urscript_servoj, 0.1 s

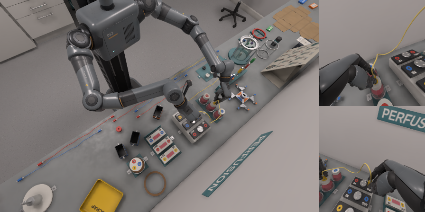R joints 63 40 -55 94 43 -67 81, 691 -8 1037, 6 37 -92, 99 -14 1, 0, tips 16 44 121, 25 63 126, 6 46 120, -14 43 56. L joints 50 52 -48 73 80 -45 21, 731 231 915, -4 -41 -91, -99 13 -1, 0, tips 17 -41 123, 25 -60 127, 6 -32 114, -14 -43 56. Torso joints 663. Base. Camera 730 -364 1780, -24 32 -92, 71 70 6
servoj([1.0991, 0.6896, -0.9675, 1.6479, 0.7547, -1.1737, 1.4164]) # right
rq_move(255) # right
set_thumb([0.016, 0.044, 0.121]) # right
set_index([0.025, 0.063, 0.126]) # right
set_middle([0.006, 0.046, 0.120]) # right
set_ring([-0.014, 0.043, 0.056]) # right
servoj([0.8804, 0.8992, -0.8302, 1.2706, 1.4045, -0.7842, 0.3669]) # left
rq_move(255) # left
set_thumb([0.017, -0.041, 0.123]) # left
set_index([0.025, -0.060, 0.127]) # left
set_middle([0.006, -0.032, 0.114]) # left
set_ring([-0.014, -0.043, 0.056]) # left
set_torso([0.663])
set_base([0.000, 0.000, 0.0000])

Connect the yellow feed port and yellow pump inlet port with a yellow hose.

servoj([1.1072, 0.6837, -0.9700, 1.6332, 0.7685, -1.1743, 1.3988]) # right
rq_move(254) # right
set_thumb([0.025, 0.086, 0.091]) # right
set_index([0.022, 0.031, 0.111]) # right
set_middle([0.006, 0.030, 0.109]) # right
set_ring([-0.013, 0.043, 0.056]) # right
servoj([0.8708, 0.8883, -0.8328, 1.2552, 1.4047, -0.7735, 0.3529]) # left
set_thumb([0.025, -0.082, 0.097]) # left
set_index([0.022, -0.015, 0.102]) # left
set_middle([0.006, -0.028, 0.111]) # left
set_base([0.000, 0.000, -0.0004])
